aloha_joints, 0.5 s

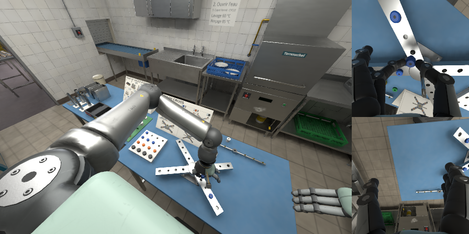R joints 139 62 -133 131 -78 17 62, 397 -324 335, 0 0 -100, 0 100 0, 126, tips 0 -75 145, 23 74 147, 0 74 147, -23 74 147. L joints 85 20 -110 112 -67 -14 116, 406 36 126, 3 -7 -100, -44 90 -8, 17, tips 0 19 145, 23 -78 145, 0 -16 146, -23 -85 143. Torso joints 914. Base. Head 30 43. Camera 127 39 785, 63 37 -69, 50 -86 0
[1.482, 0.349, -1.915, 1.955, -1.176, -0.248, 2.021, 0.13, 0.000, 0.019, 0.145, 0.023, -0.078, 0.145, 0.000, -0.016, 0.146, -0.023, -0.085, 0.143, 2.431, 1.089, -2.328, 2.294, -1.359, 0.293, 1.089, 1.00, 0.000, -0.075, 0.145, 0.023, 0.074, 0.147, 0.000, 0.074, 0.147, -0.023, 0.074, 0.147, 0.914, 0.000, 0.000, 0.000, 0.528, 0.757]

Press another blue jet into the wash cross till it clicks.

[1.413, 0.341, -1.951, 1.892, -1.124, -0.303, 1.958, 0.01, 0.000, 0.010, 0.142, 0.023, -0.078, 0.145, 0.000, -0.002, 0.141, -0.023, -0.090, 0.140, 2.431, 1.089, -2.328, 2.294, -1.359, 0.293, 1.090, 1.00, 0.000, -0.075, 0.145, 0.023, 0.074, 0.147, 0.000, 0.074, 0.147, -0.023, 0.074, 0.147, 0.914, 0.000, 0.000, 0.000, 0.528, 0.757]
